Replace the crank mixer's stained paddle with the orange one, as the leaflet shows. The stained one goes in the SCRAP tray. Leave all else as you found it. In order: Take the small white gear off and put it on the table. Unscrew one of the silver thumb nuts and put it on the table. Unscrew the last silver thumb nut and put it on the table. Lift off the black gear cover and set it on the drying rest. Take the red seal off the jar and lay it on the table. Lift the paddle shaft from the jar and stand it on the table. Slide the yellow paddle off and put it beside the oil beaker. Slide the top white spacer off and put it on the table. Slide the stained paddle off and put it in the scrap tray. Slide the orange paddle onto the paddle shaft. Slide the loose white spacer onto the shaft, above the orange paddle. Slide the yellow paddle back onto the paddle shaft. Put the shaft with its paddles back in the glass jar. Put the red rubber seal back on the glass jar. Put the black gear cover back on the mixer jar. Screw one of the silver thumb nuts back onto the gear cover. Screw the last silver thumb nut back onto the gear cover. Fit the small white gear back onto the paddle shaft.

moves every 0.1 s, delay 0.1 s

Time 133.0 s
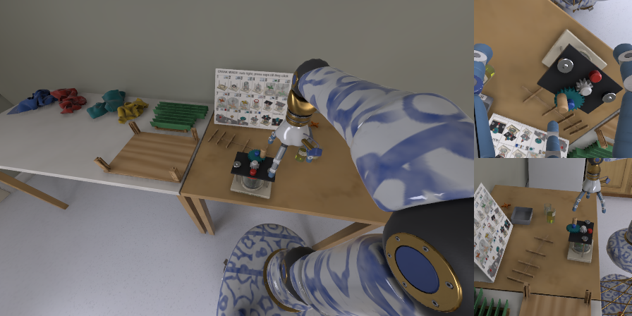C551 R539600333500600500401500511142t500418647i571541647m429541647e540530252

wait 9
R498500501500501500500
R488501504500504500500t500506500i495497500m505497500
R476502508500507500500t500512500i490494500m510494500
R466503511500509500500t500511500i490494500m510494500
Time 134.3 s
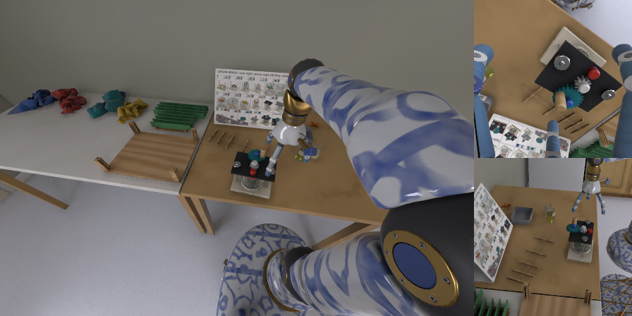C551 R533601334501600500401501517135t500424647i566538647m434538647e539530254

R462503512500510501500t500509499i491495499m509495499
R465503511500510501500t500506500i491495500m509495500
R471502510501509501500t500505500i490495500m510495500
R483501505501505501500t500506500i490494500m510494500
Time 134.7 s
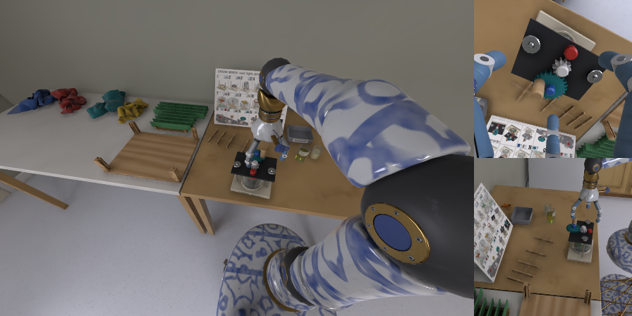C551 R520602338501600499404501530114t500434647i556532647m444532647e539530260

R494500501t500507500i490494500m510494500
Rt500508500i490494500m510494500
R500500500500500500500t500508500i490494500m510494500
Rt500508500i490494500m510494500
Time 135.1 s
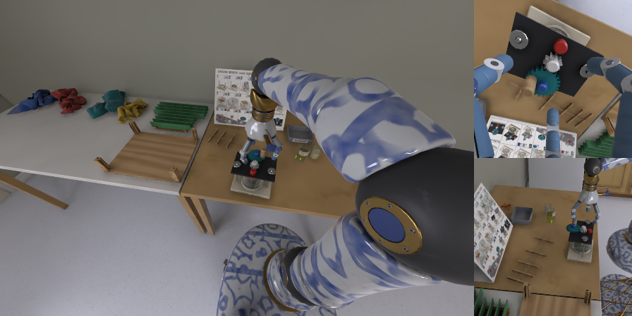C551 R517602339500600500405500532087t500443647i542524647m458524647e538530261

Rt500508500i490494500m510494500
Rt500509500i489494500m511494500
Rt500510500i489494500m511494500
Rt500512500i490494500m510494500
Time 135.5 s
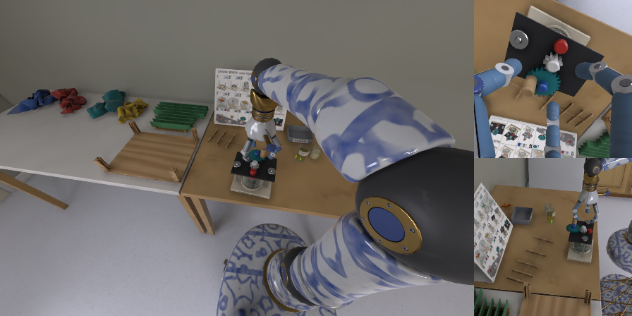C551 R517602339500600500405500532061t500454647i530517647m470517647e538530261

Rt500512500i495497500m505497500
Rt500512500i496498500m504498500
Rt500506500
Rt500510497i485491494m515491494
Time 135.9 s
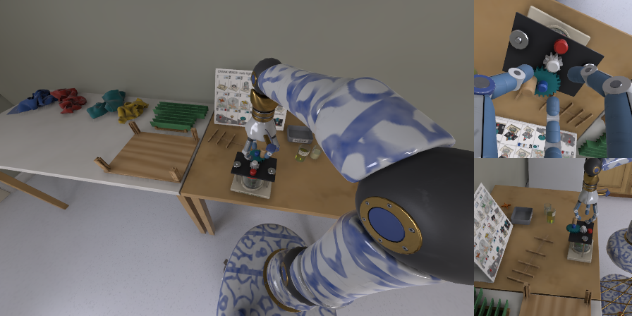C551 R517602339500600500405500532042t500468647i524514647m476514647e538530261

R500501500t500502500i498499500m502499500
R500512501t500504500i499499500m501499500
R500524502t500502501
R500528502t500504500
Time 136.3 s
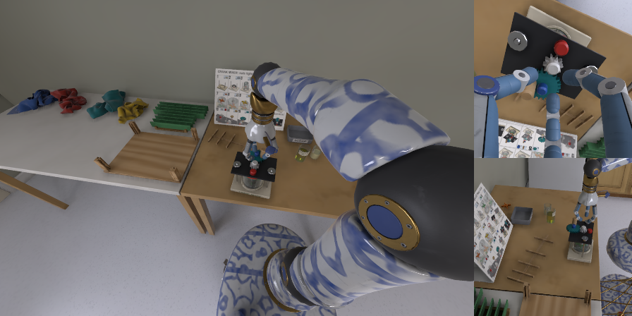C551 R517607340500600500405500532033t500473646i520511646m480511646e538530263

R500526501t500502499i497499499m503499499
R500520500t500508497i489494495m511494495
R500513500t500501501i500500501m500500501
R500506500t500501500i499499500m501499500
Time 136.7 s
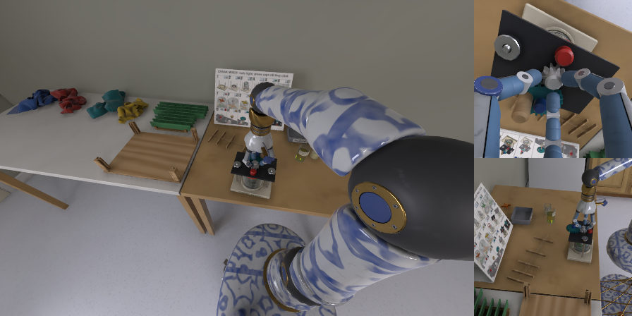C551 R517616340500600500405500532020t500479645i514508644m486508644e538530265

R500502500t500498502i506504503m494504503
Ri504503502m496502502
Rt500500501i500500501m500500501
Rt500505500i497498500m504498500
